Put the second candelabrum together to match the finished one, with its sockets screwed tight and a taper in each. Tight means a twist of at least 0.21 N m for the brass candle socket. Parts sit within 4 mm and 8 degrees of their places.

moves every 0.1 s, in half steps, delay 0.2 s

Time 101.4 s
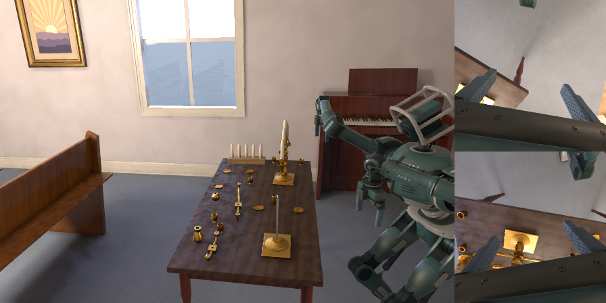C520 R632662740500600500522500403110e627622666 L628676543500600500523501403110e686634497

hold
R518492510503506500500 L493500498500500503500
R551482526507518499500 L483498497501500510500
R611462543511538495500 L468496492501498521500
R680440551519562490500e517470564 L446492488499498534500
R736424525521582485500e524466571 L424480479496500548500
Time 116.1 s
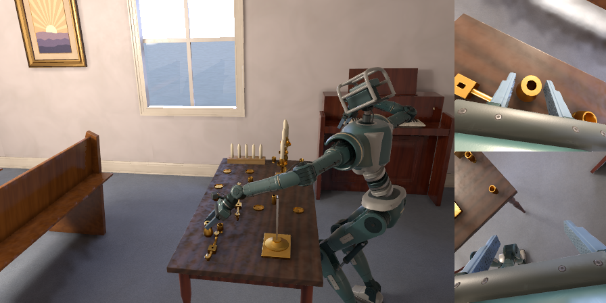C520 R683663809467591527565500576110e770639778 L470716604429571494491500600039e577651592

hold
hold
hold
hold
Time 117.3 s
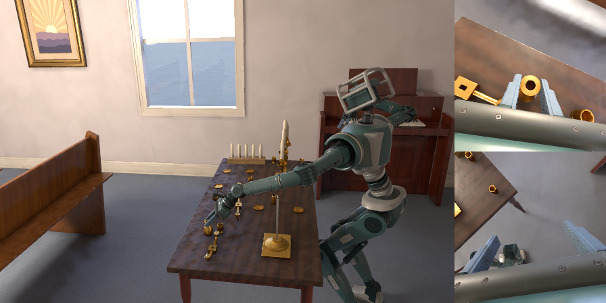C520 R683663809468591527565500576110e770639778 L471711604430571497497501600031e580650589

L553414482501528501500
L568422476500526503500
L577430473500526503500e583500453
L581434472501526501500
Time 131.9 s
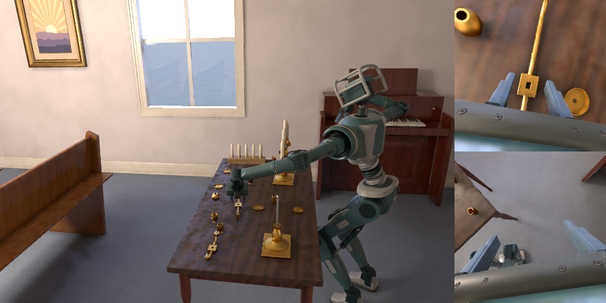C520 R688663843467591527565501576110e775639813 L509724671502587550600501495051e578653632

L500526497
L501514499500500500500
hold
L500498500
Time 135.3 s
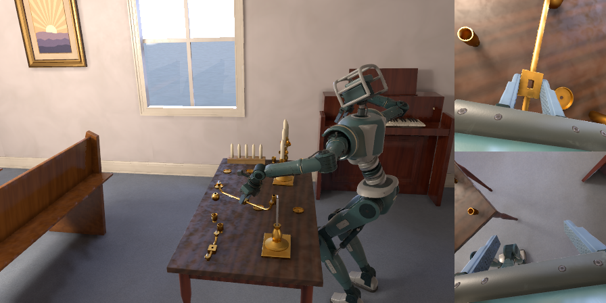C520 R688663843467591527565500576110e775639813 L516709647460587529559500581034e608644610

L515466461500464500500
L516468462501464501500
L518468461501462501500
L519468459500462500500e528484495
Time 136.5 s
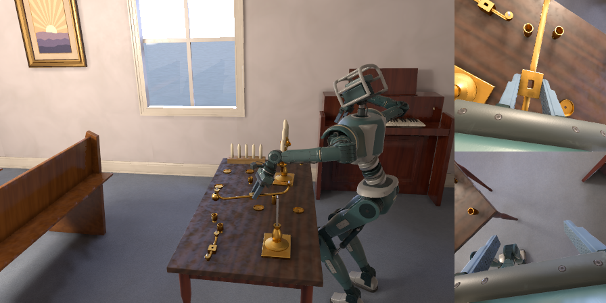C520 R688663843467591527565500576110e775639813 L527689620452587488476500597034e625632606

L520468461499464501500e510490502
L520466461499462501500e510492502
L522466462500464500500
L520466461500464500500
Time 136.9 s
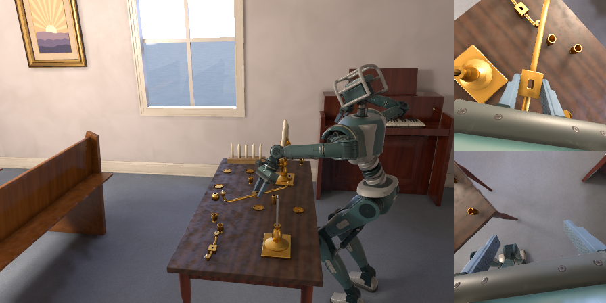C520 R688663843468591527565500576110e775640813 L531683613456587477452500588034e627629607

L520466461499464501500
L522468459499462501500
L522468462500464500500
L522466462499464499500
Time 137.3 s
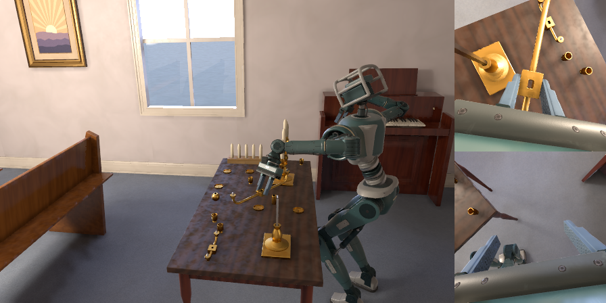C520 R688663843467591527565500576110e775640813 L535677604465587465429499571034e628626608

L522466462499464499500
L523468464499462501500e494492503
L522468465499462501500
L519470468500468500500
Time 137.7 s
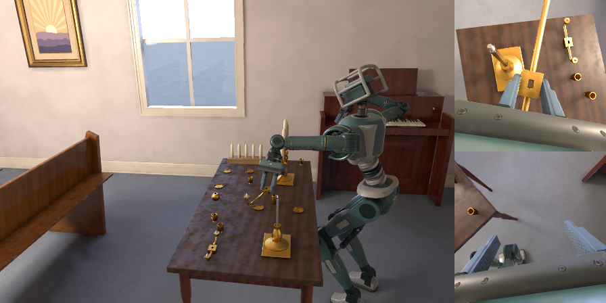C520 R688663843467591527565500576110e775639813 L540670595477587457412500547034e627623609

L515476475500476500500
L513480482497482500500
L512482483497482500500
L509484486500486500500
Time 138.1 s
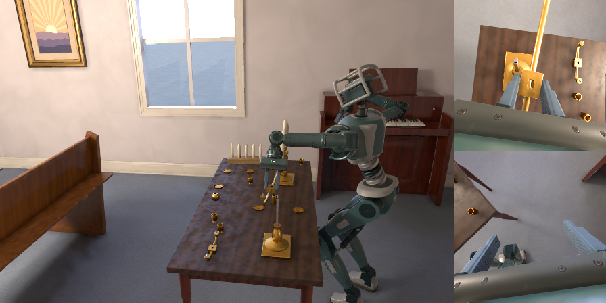C520 R688663843467591527565500576110e775639813 L544665588488587452403500525034e625621609

L504492496500494500500
hold
L501496501497500500500
hold
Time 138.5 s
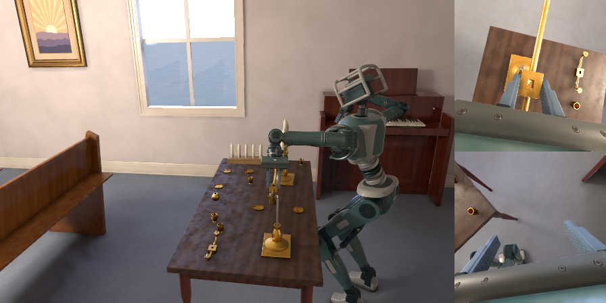C520 R688663843467591527565500576110e775639813 L545663586491587451402500518034e625620610

hold
L504496493
L509498483500498500500
L513500471
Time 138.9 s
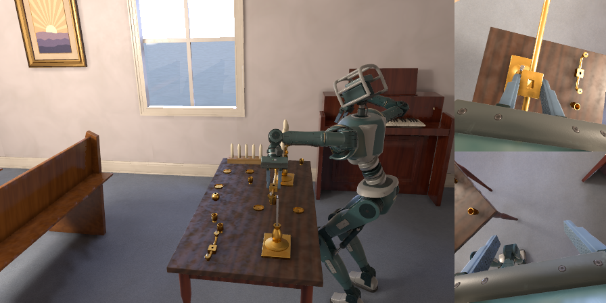C520 R688663843467591527565500576110e775639813 L545663586491587451402500518034e625620610

L515502466500498500500
L513506473
L507508487499498501500
L501504496
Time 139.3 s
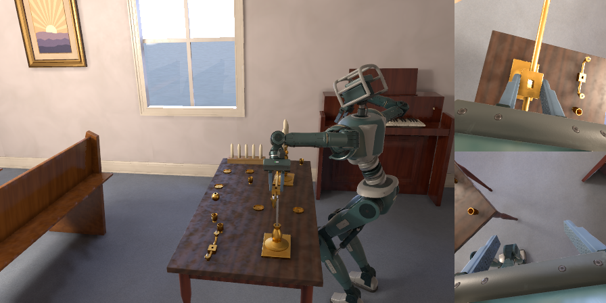C520 R688663843467591527565500576110e775639813 L548664580492587451401500516034e627621609

hold
L501496501
hold
hold
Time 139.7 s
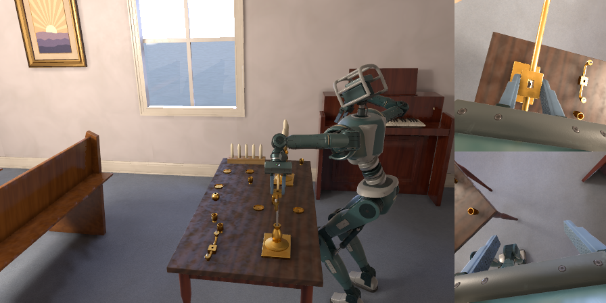C520 R688663843467591527565500576110e775639813 L548666578492587451401500516034e628621609

L501496501
L501498501
L501502501500502500500
L501504501
L501504501
L501506501
L501508501
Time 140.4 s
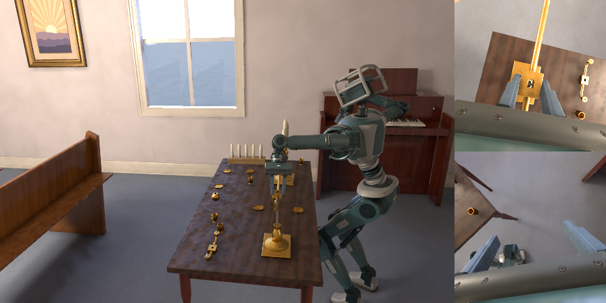C520 R688663843467591527565500576110e775639813 L548667579491587451401500517034e628621609

L501506501
L501506501
L501504501
L501502501
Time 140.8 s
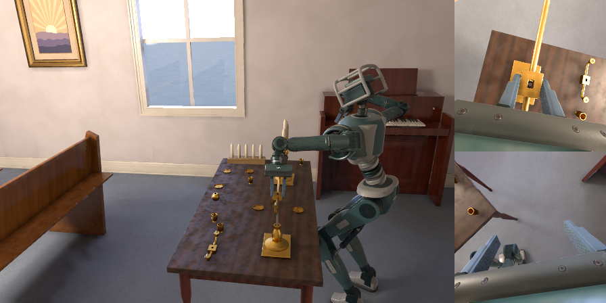C520 R688663843467591527565500576110e775639813 L548669579491587451401500517034e628622609

L501498501
hold
hold
L501506501
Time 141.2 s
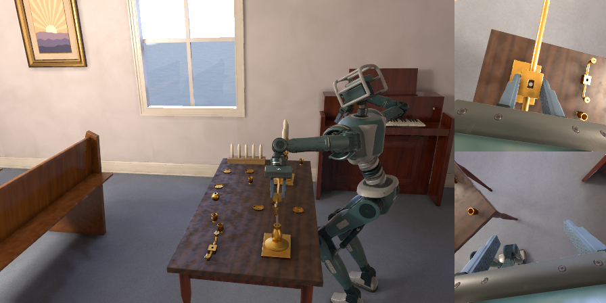C520 R688663843467591527565500576110e775639813 L548671579491587451401500517034e628622609

L501520501e499512496
L501540501
L501554501
L501562501500498500500
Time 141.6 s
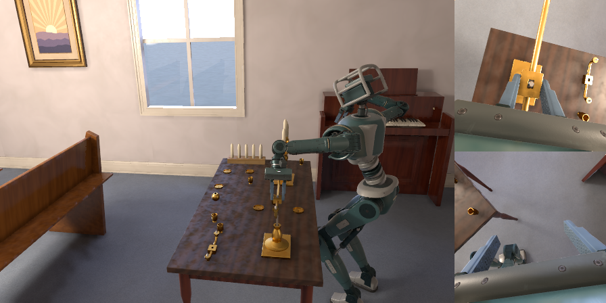C520 R688663843467591527565500576110e775639813 L548678579491587451401500517034e628624608

L501562501
L501562501
L501560501
L501552501e492516497
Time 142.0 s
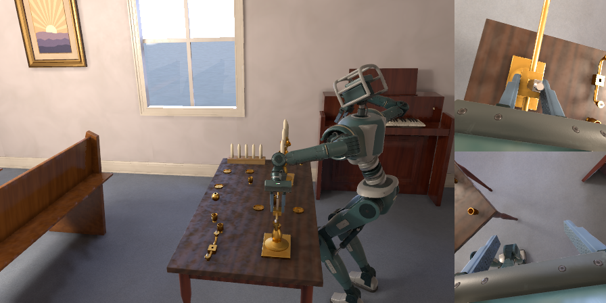C520 R688663843467591527565500576110e775639813 L548692579492587451401499516034e626627607

L501540501e492516497
L501524501
L501512501
L501504501
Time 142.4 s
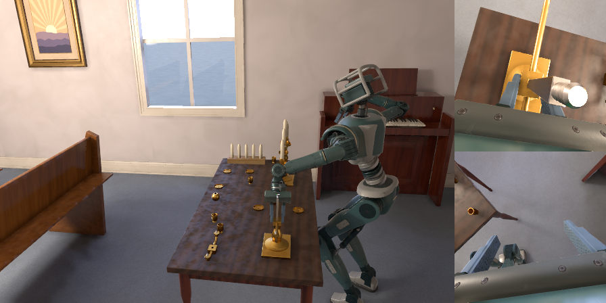C520 R688663843467591527565500576110e775639813 L548701579492587451401499516034e624630607

hold
hold
L503502500499500499527
hold
L500500500501500499500
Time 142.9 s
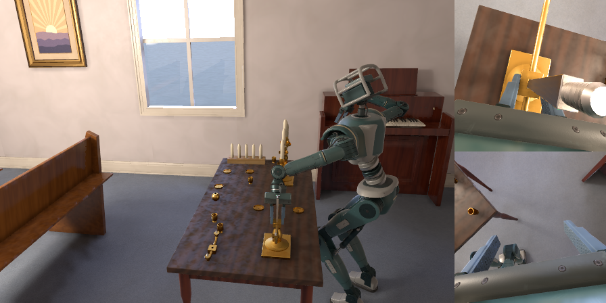C520 R688663843467591527565500576110e775639813 L548701578492586450401499516037e624630607

L499500501
hold
hold
hold
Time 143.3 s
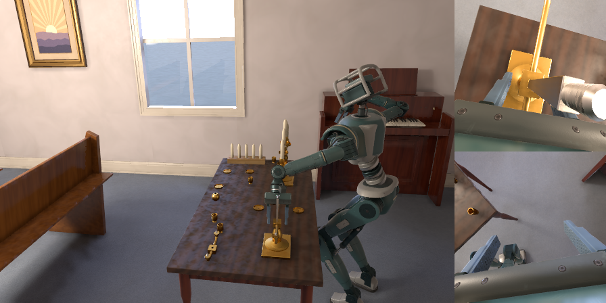C520 R688663843467591527565500576110e775639813 L548702579492587451401500516061e624630607

hold
L500494503
L501482510500502500500
L501466524500508500500
L497448542499514501500
L483448561497522500500
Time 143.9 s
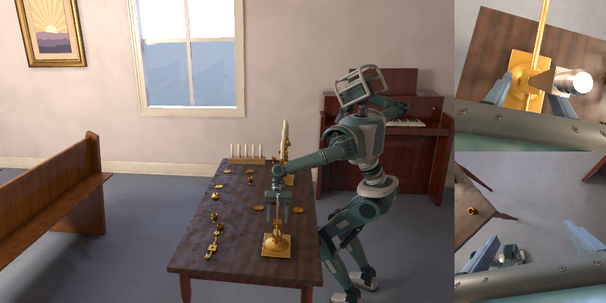C520 R688663843467591527565500576110e775639813 L548698581491587451402500519061e625629607

L466466577499530499500e493498501
L452490586500534500500e476510501
L443510585499534501500e462514504
L441520585499534501500
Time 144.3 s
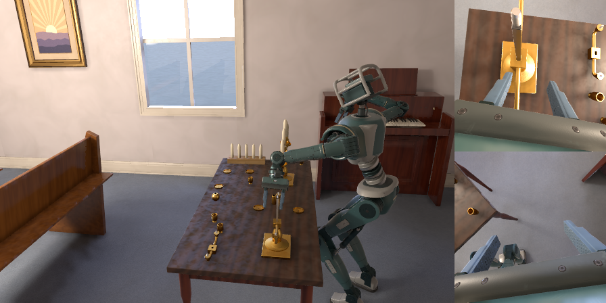C520 R688663843467591527565500576110e775639813 L542690597480586453408500539061e624627608

L439524587499536501500
L438524585499536501500
L441524585499534501500
L441522585499536501500
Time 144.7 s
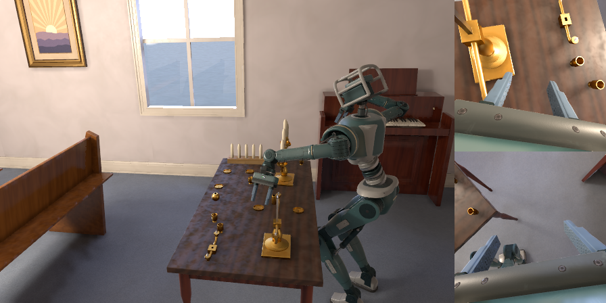C520 R688663843467591527565500576110e775640813 L529695616468585458421501562061e613631610

L441522585499536501500
L441522585500534503500
L439524587500534503500
L441522588500536503500
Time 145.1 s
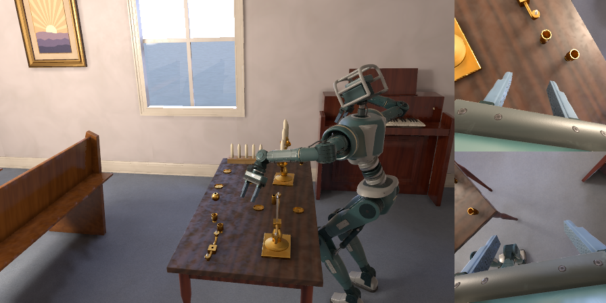C520 R688663843467591527565500576110e775640813 L515700635457584468440501580061e600637614

L442522587500536503500
L442522587500536503500
L443522588499536501500
L442522587500534503500
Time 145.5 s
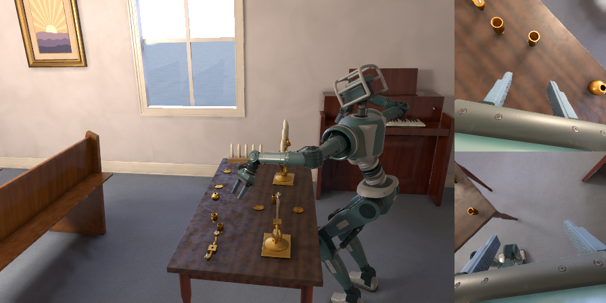C520 R688663843467591527565500576110e775640813 L501706657448584482468500595061e589646621

L442522590501534501500
L442522590500536503500
L443522588500536503500e458532555
L448520581500532503500
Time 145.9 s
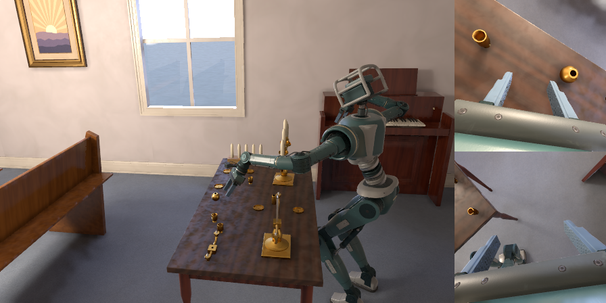C520 R688663843467591527565500576110e775640813 L490710674445583494490501600061e578656632

L454514573501528504500
L464514557501524501500
L472510543501518501500
L483506528501512501500
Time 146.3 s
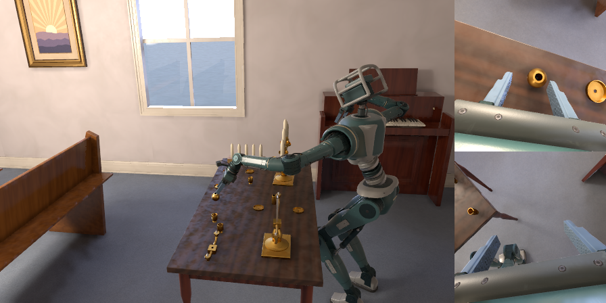C520 R688663843467591527565500576110e775640813 L480714690444583507512500599061e571661643

L491502511
hold
L500500500
hold
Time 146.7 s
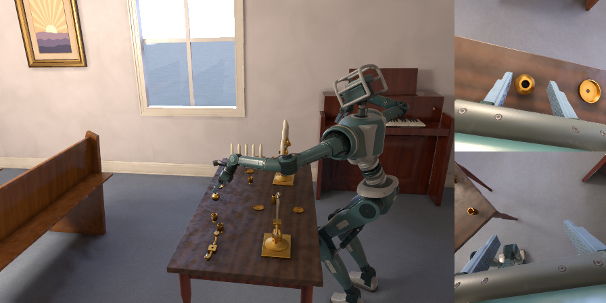C520 R688663843467591527565500576110e775640813 L477715694444582510518500598061e569662647

hold
hold
hold
L500502500
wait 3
L497512497
L497524494
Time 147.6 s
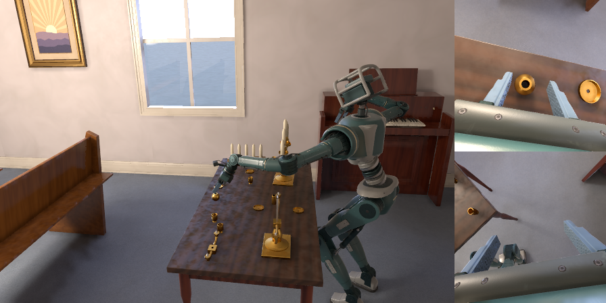C520 R688663843467591527565500576110e775640813 L477715694444582510518500598061e569663647

L499536493499500501500
L499540493
L497536497
L499528499
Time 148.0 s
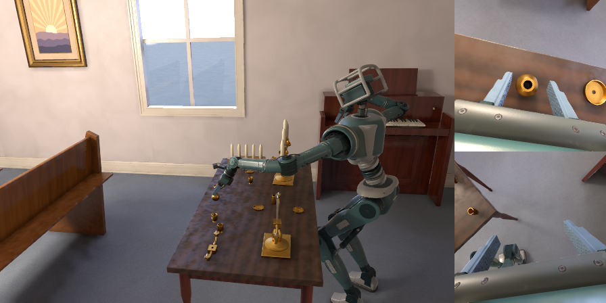C520 R688663843467591527565501576110e775640813 L477721693444582510518501598061e570665647

L500514500
hold
hold
L500500500500500500460
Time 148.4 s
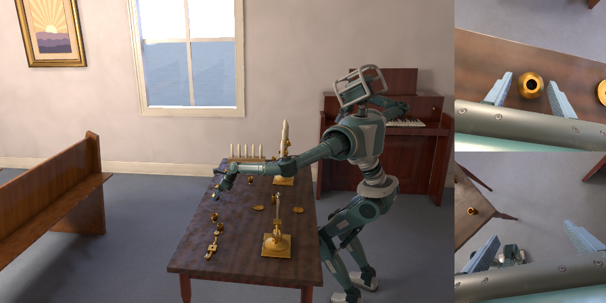C520 R688663843467591527565501576110e775640813 L476726692443582510518501598061e569666648

L500500500500500500460
L500500500500500500460
L500500500500500500460
L500500500500500500460
L500500500500500500490
